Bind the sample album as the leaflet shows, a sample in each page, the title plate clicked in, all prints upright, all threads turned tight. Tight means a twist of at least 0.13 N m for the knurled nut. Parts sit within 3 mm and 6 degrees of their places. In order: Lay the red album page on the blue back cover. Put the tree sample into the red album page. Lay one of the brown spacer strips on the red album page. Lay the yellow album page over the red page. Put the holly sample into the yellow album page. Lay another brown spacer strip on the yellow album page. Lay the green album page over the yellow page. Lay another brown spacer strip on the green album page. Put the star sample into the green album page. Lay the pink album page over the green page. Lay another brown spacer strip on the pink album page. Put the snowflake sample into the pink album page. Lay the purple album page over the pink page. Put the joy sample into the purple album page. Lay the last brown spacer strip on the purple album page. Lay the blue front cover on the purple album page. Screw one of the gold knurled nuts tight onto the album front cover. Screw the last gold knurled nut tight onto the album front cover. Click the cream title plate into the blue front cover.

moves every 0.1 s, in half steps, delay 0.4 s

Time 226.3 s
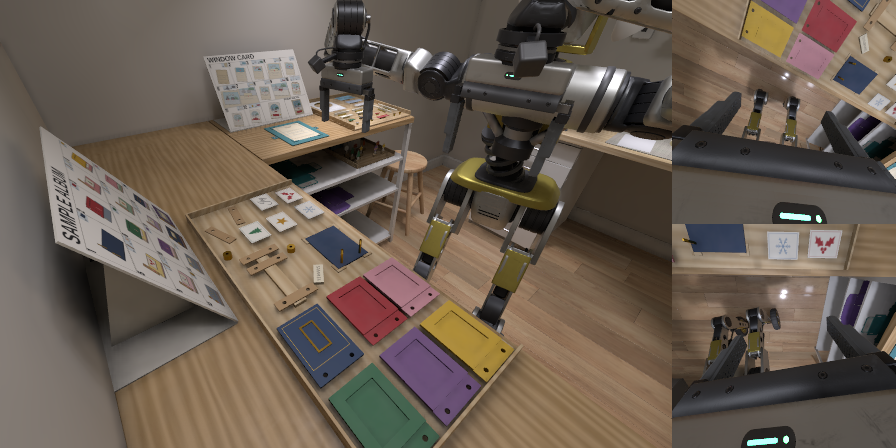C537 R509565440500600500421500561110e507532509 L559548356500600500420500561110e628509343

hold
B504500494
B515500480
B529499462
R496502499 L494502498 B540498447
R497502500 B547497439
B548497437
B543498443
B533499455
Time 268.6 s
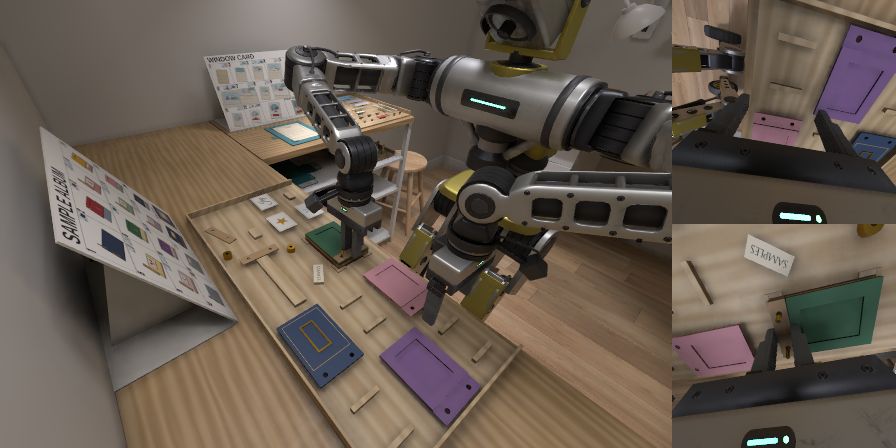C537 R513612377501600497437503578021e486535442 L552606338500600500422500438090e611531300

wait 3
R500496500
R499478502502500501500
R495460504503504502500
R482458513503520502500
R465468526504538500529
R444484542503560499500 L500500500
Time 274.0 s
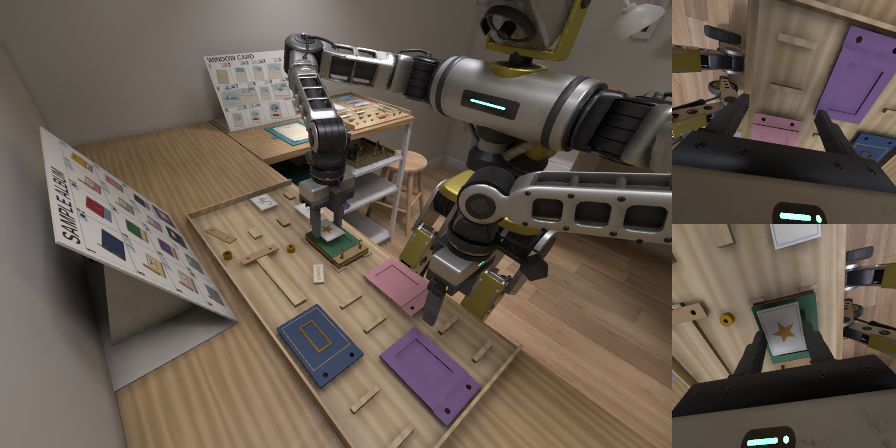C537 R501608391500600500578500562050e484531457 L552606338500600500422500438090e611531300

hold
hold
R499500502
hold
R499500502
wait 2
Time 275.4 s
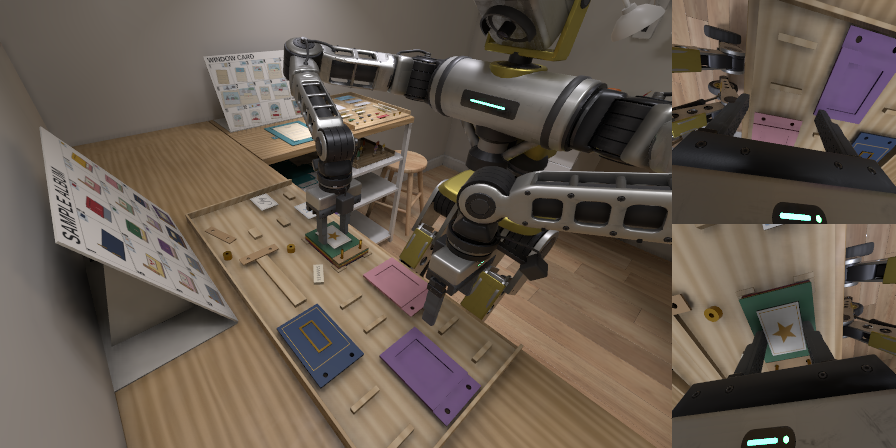C537 R503611389500600500578500562050e484532455 L552606338500600500422500438090e611531300

R500480500 L489500512
R497462501500502500500 L477500529
R481458501500510500500 L461500549
R463464505500520500534 L449500563
R446478507500528500500 L448500565
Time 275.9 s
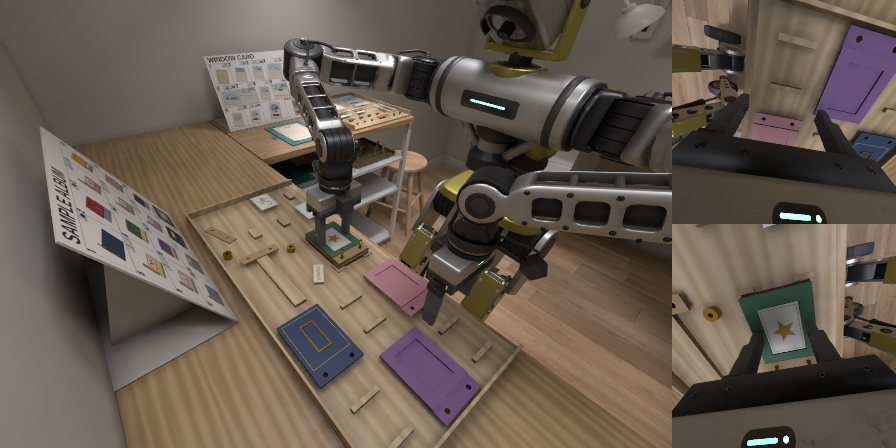C537 R503611389500600500578500562059e484533454 L552606338500600500422500438090e611531300

R436494508500534500500 L456500558
R433504506500536500500 L467500543
R431506505502536501500 L477500529e467494518
R430504507502536501500 L488500514
R432504508500536500500
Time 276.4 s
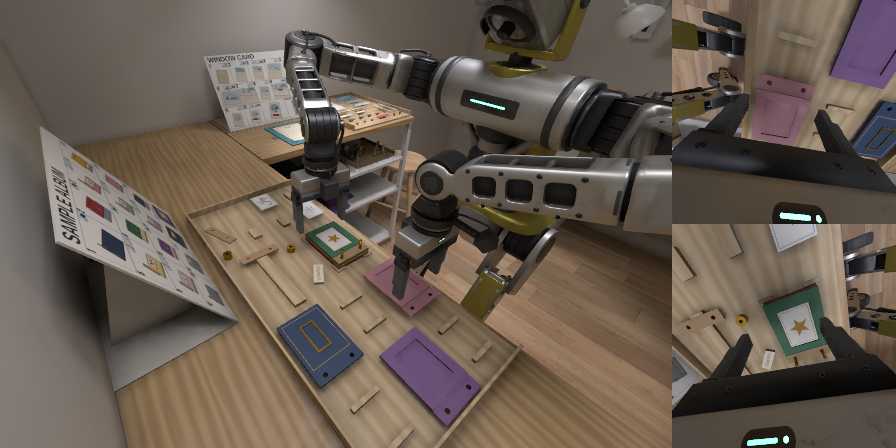C537 R495603390500600500587500549093e484529459 L541606352500600500422500438090e594531305

R432504508500536500500
R432504508499536502500
R432504508499536502500e500498496
R432504508500536500500e500500491
R431502505500536500500
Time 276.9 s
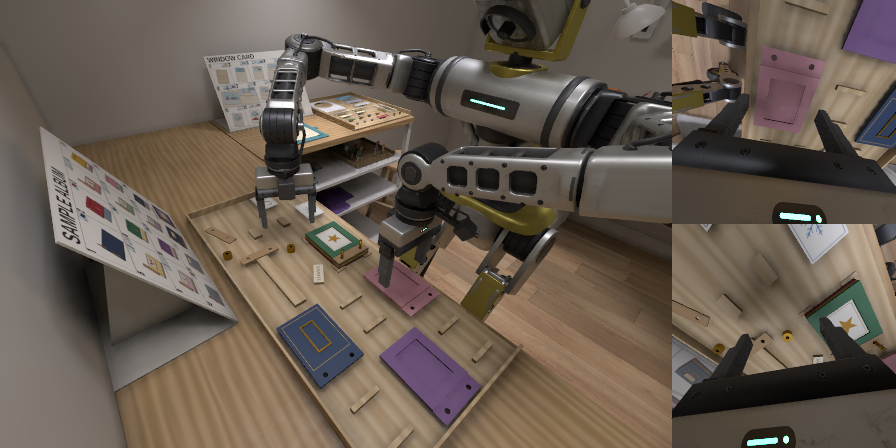C537 R476604392501600500599499517093e483531461 L536606357500600500422500438090e586531309

R431504505500536500500
R430504507499536502500
R432502508499536502500
R433504506502536501500
R435504505502534501500
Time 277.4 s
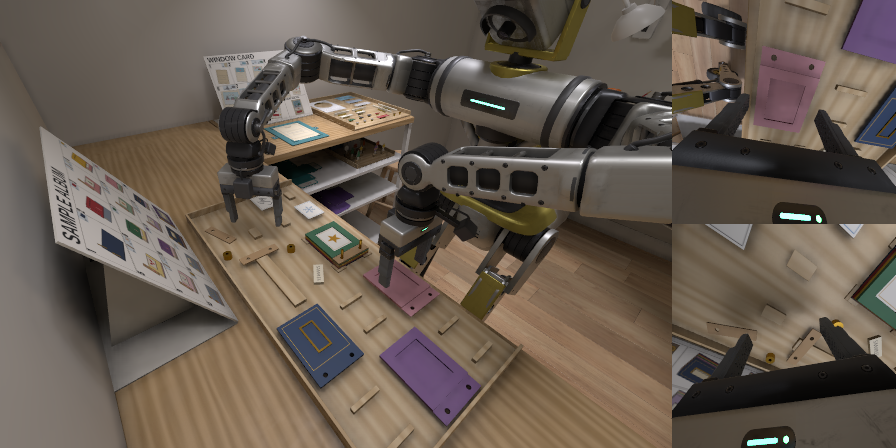C537 R460605394501600500599499487093e483532460 L536606357500600500422500438090e587531309

R447504505500528500500
R460500505499520502500
R480500503499510502500
R494500499
hold
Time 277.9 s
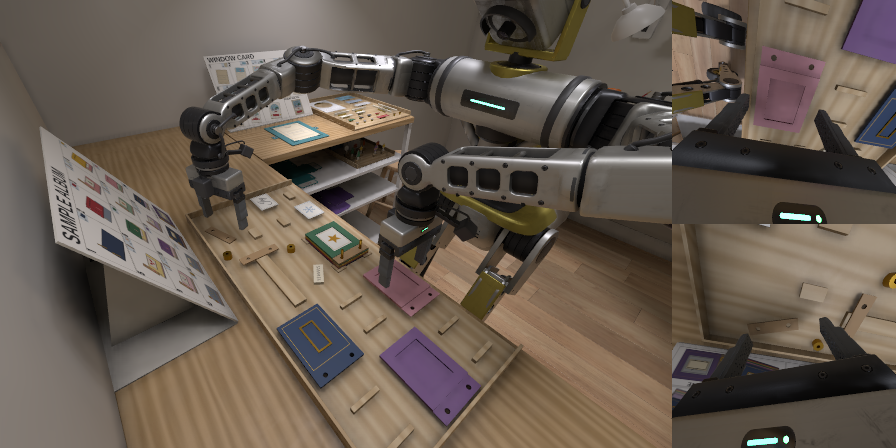C537 R440606396501600501588500453093e484536452 L536606357500600500422500438090e587531309

hold
L500518500
L500536500
L498540499
L498532499
L500520500
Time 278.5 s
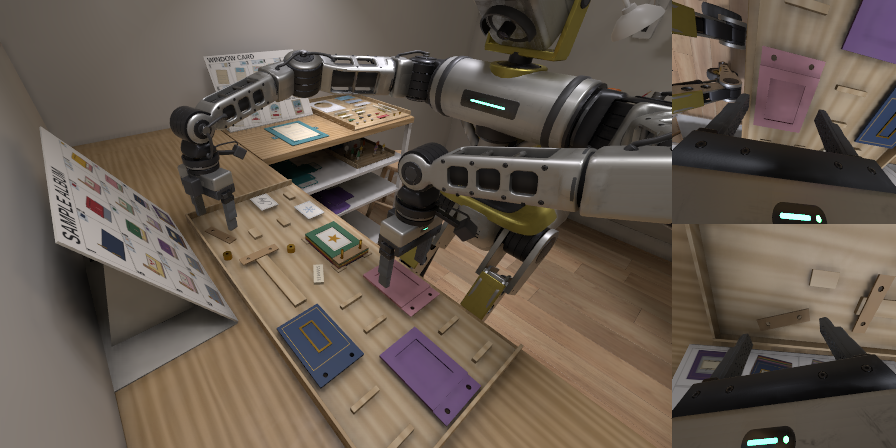C537 R437606396500600500585500447093e484538449 L536606357500600500422500438090e587531309

hold
L500502500
L500500500500500500490
hold
hold
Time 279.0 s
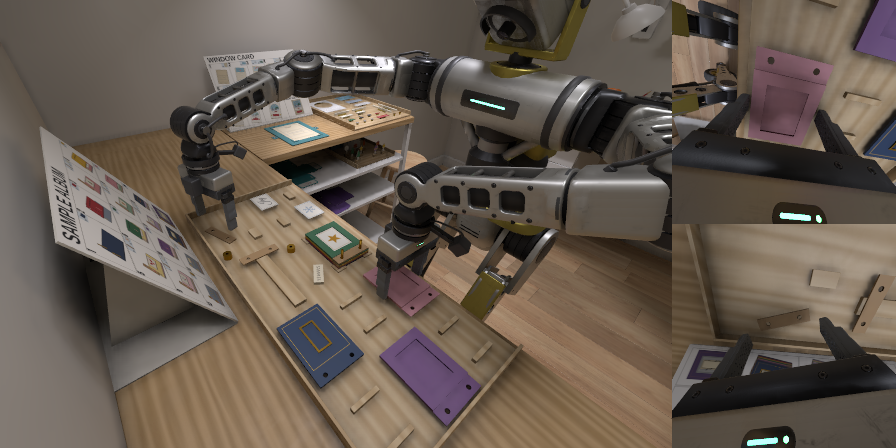C537 R437606396500600500585500447093e484538449 L536614357500600500422500438090e585535309

hold
L500496500
L500478500
L495456504
L480446519
L464450535
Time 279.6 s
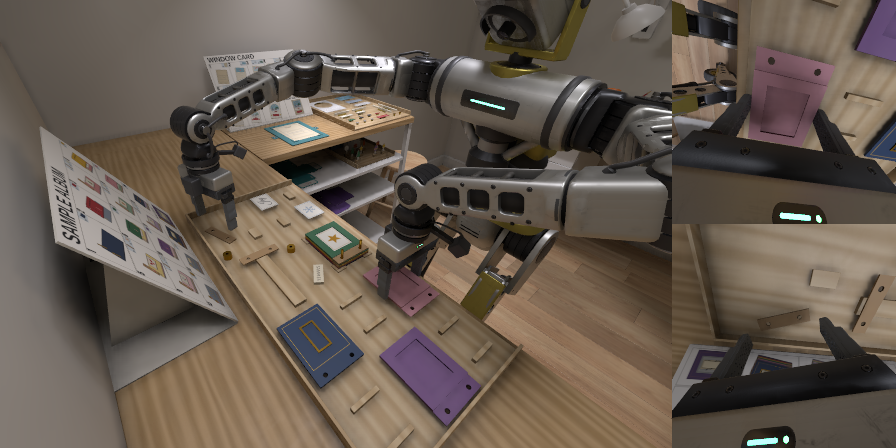C537 R437606396500600500585500447093e484538449 L536614357500600500422500438084e585535309

L445470554
L431490567
L423502576
L421504577e424506579
L424506575
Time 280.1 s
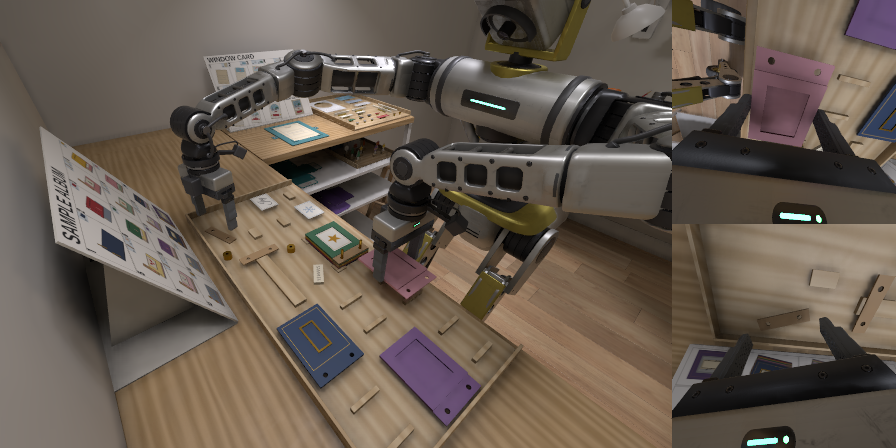C537 R437606396500600500585500447093e484538449 L534605360500600500422500438084e582531312

L432504565
L448504549
L466502532
L484500516
hold
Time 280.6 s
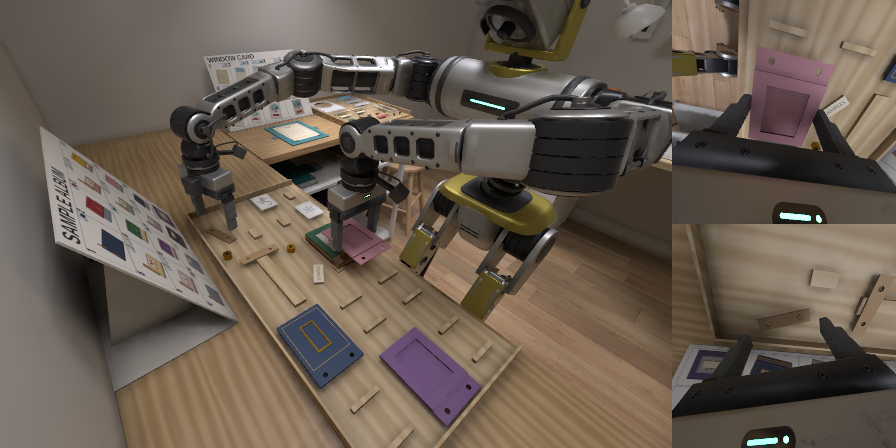C537 R437606396500600500585500447093e484538449 L513604380501600500422501438084e563532331

L498500499
hold
hold
hold
R499512502 L501508498
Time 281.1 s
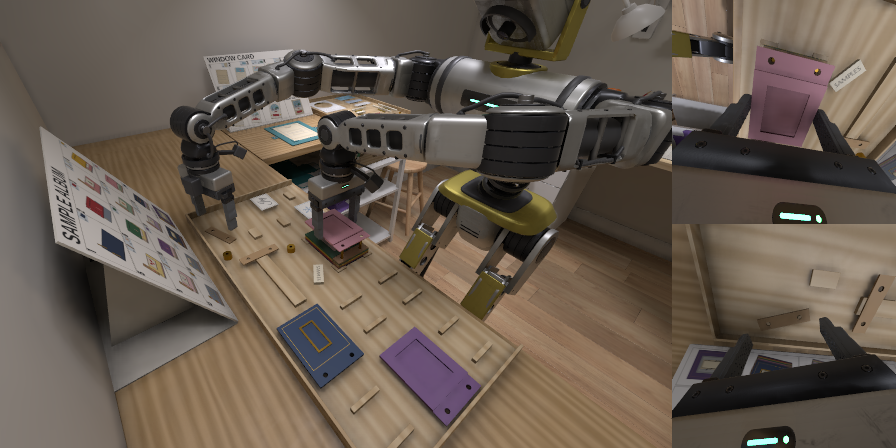C537 R437606396500600500585500447093e484538449 L505604388500600500422500438084e557534340

R497526501500502500500 L501518498
R498538499 L500526500
R501542498 L500526500
R500534500 L500524500
R500524500 L500520500
R500512500 L500512500
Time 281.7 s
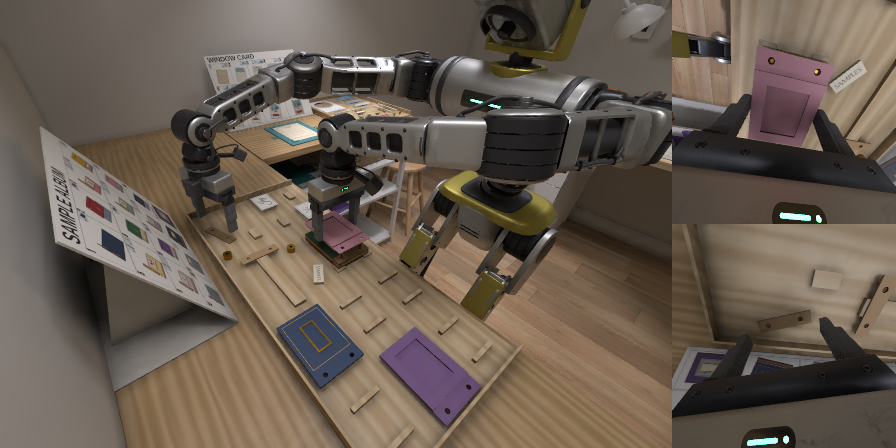C537 R436608397500600500585500447093e484539449 L505606388500600500422500438084e557535340

R500506500 L500504500
R500502500
hold
R500500500500500500489 L500500500500500500510
L500500500500500500509
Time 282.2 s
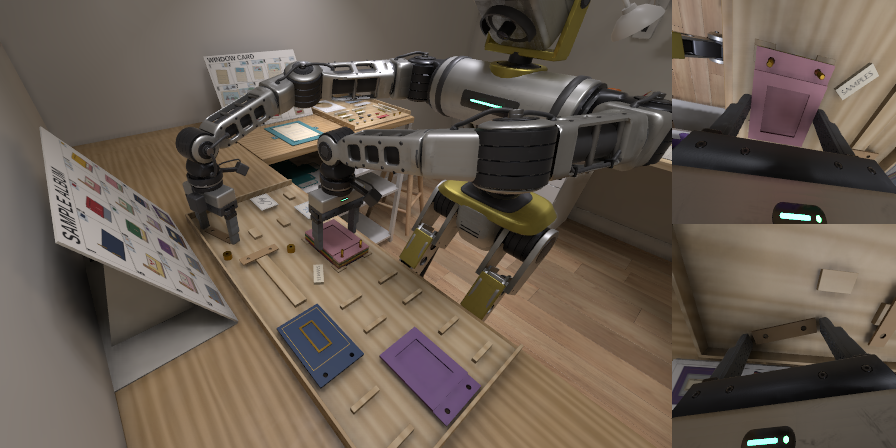C537 R436616397500600500584500446093e484543448 L505611388500600500422500438084e556539340

hold
hold
R500496500 L500498500
R500478500 L500482500
R503458499 L502464497500500500497
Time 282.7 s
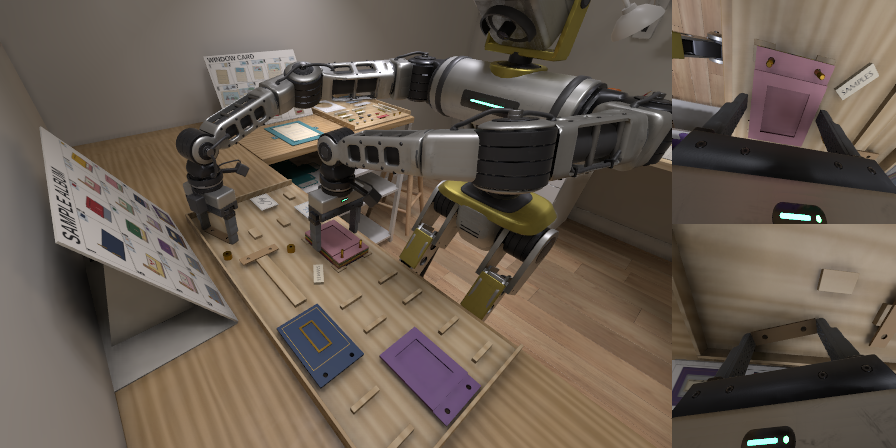C537 R436616397500600500584500446085e484544447 L505612388500600500422500438093e556539340

R515442497500492500500 L509456484
R532438492500484500500 L516462468
R554456489501476498500 L526478446
R571480484501468498500 L534494427
R579496482500462500500 L540502415
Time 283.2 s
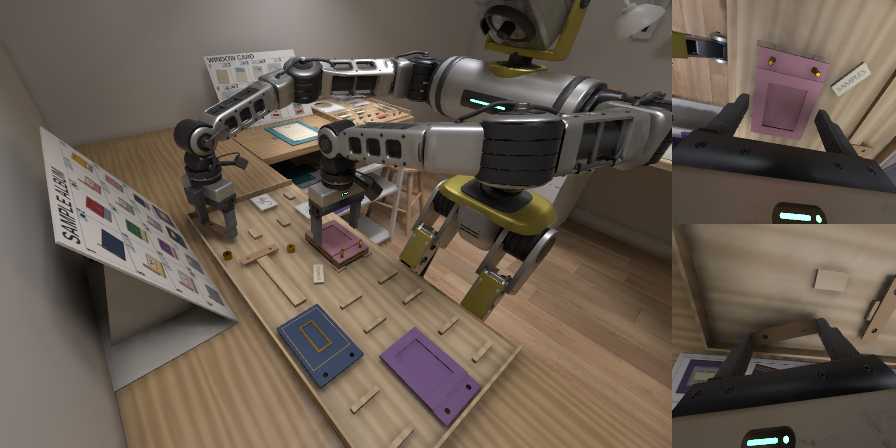C537 R437612396500600500584500446085e484541449 L505608387500600500422500438090e557537340

R579500482500462500500e500482516 L543504410
R580502483500462500500 L545504406
R580502483501462498500 L543506405
R579502482501462498500 L543506405
R580502480500464500500 L543504405
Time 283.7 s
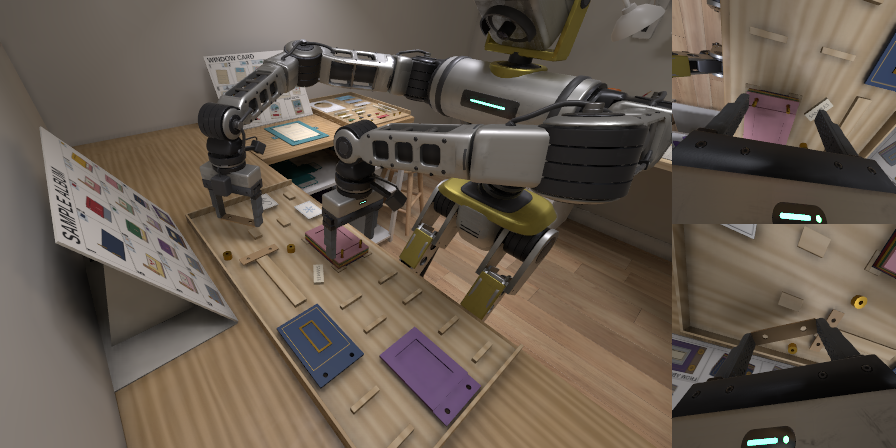C537 R453603393499600500596501472085e483534456 L513603370500600500422500438090e566533326

R581502481500464500500 L545504406e569496458
R580500483501462498500 L544506408
R578502484501462498500 L544506408
R579502482500464500500 L544506408
R579502482498464499500 L540506415
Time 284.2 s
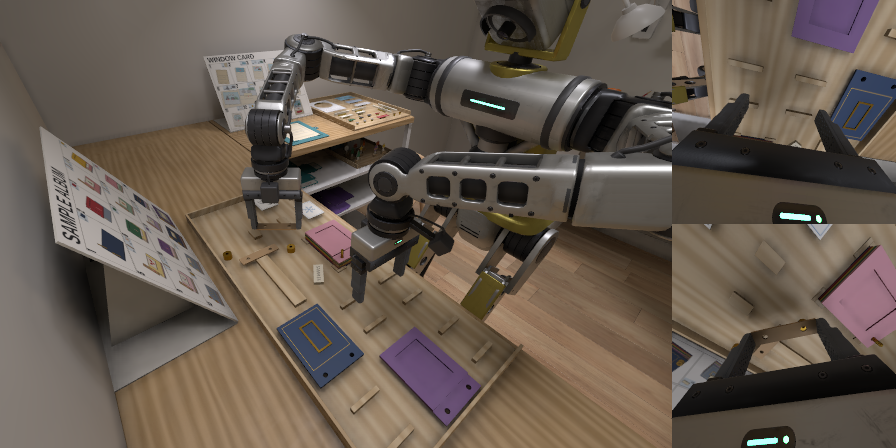C537 R475603388499600500600501506085e484531457 L525604344500600500422500438090e584533310

R579500482498462499500 L535504425
R579502482501462498500 L527504444
R573502483501466498500 L516502463
R560502487500472500500e509494468 L508500482
R542502491500480500500e507490479
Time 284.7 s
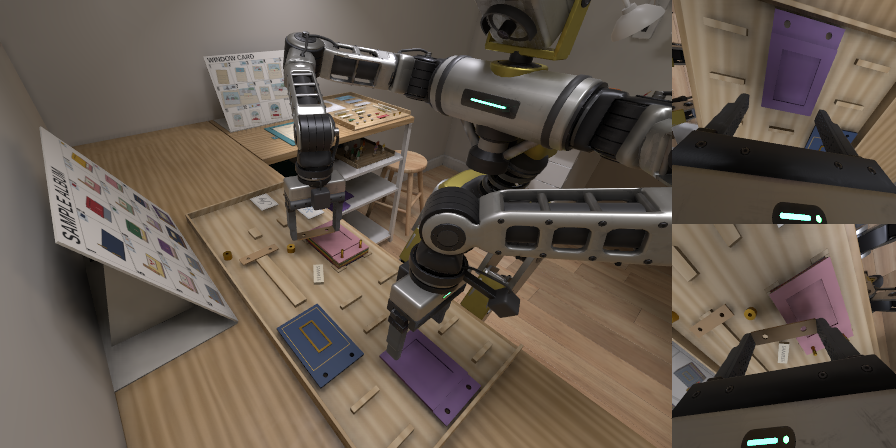C537 R496604383500600500592501540085e484530452 L536606321500600501422500438090e603534302

R521500496500490500500e504496489 Le497492501
hold
hold
L500502500
hold
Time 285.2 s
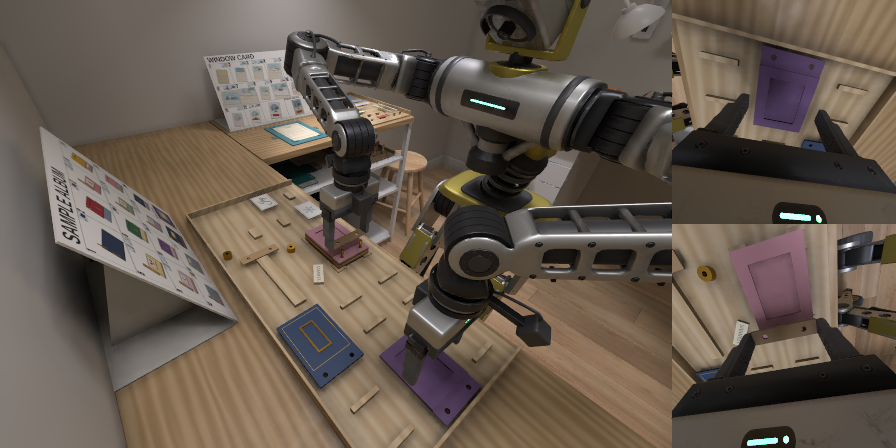C537 R511604379500600500578500562085e486528444 L540606314500600500422500438090e609535300

hold
R507506492
R512514486
R509520489
R502524497
R500524500
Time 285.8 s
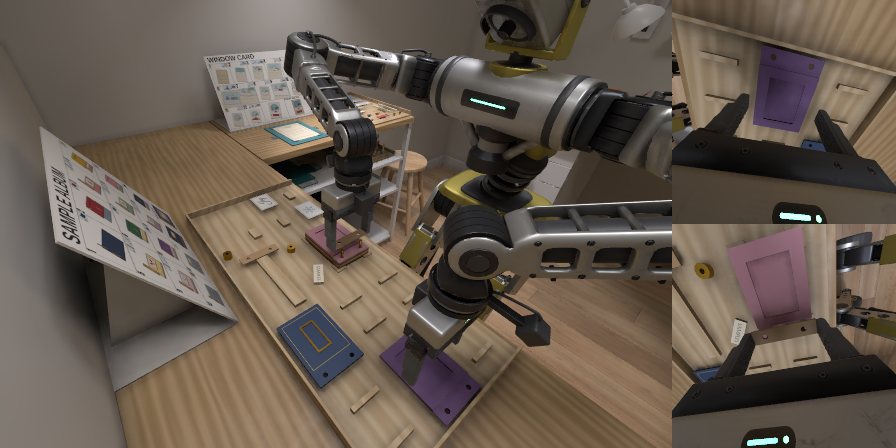C537 R511604379500600500578500562085e486528444 L540606314500600500422500438090e608534301

R500522500
R500514500
R500506500500500500510
R500502500500500500509
R500498500
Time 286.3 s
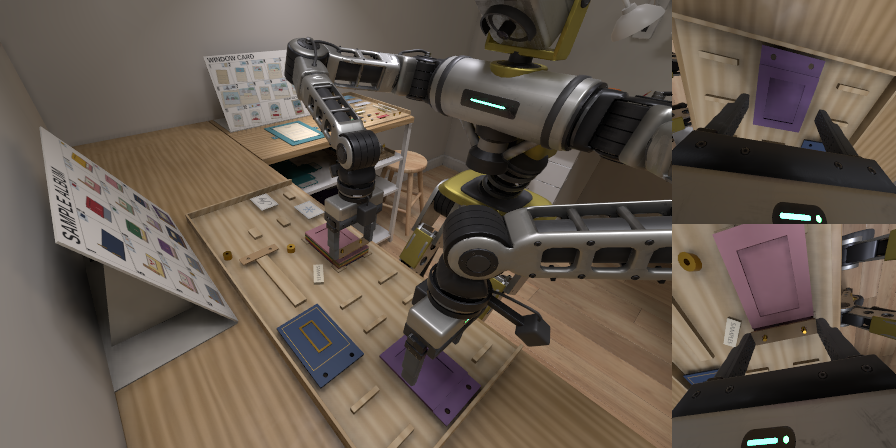C537 R513609377500600500578500562085e487531440 L540606314500600500422500438090e608534301

R500480500
R500462500
R499456502
R495460509500500500465
R486476524
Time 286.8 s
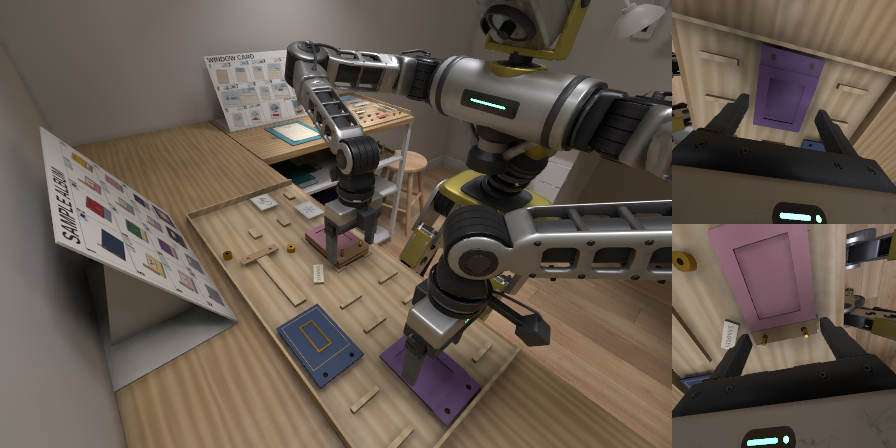C537 R513611377500600500578500562094e487532440 L540606314500600500422500438090e608534301

R477492542
R463504562
R455506578e488498587
R449508588e493500599
R448510590e499506600
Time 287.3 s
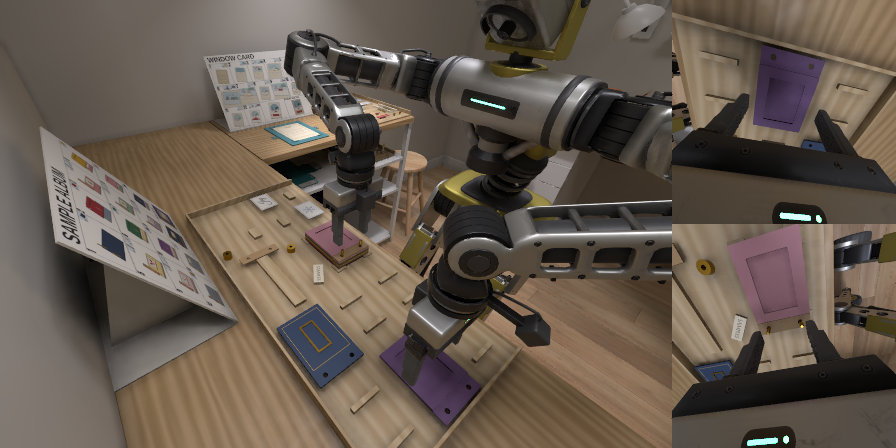C537 R512602380500600500578500562059e486528444 L540606314500600500422500438090e608534301

R449512588e506512597
R448510585e512512598
R453508581
R458508571
R469508551
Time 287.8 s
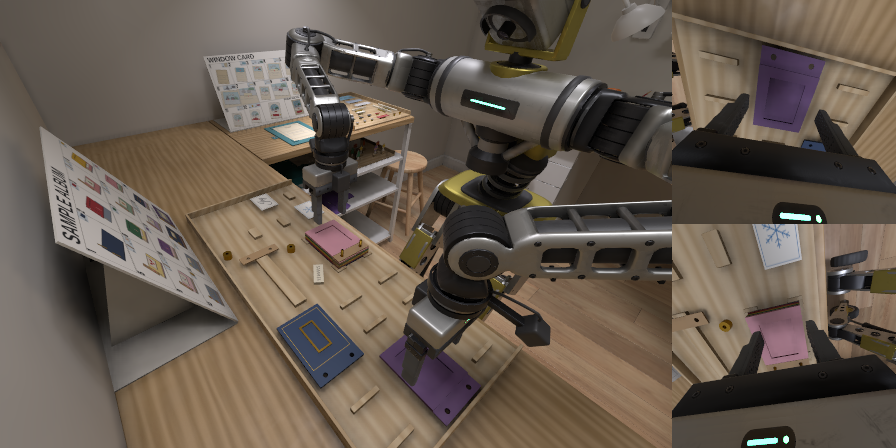C537 R500603400500600500578500562059e484528468 L540606314500600500422500438090e608534301

R480504532
R491502516
hold
hold
R500500500
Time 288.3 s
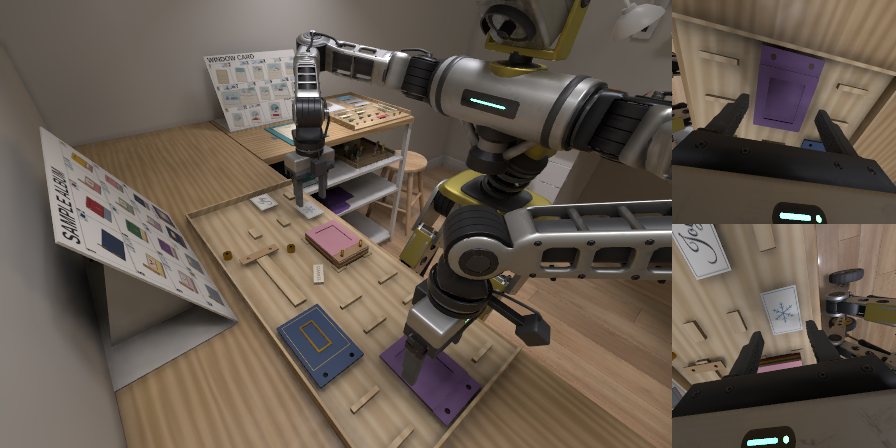C537 R489606419500600500578500562059e488532489 L540606314500600500422500438090e608534301

R500504500
R500518500
R500536500
R500540500
R500532500
R498518499
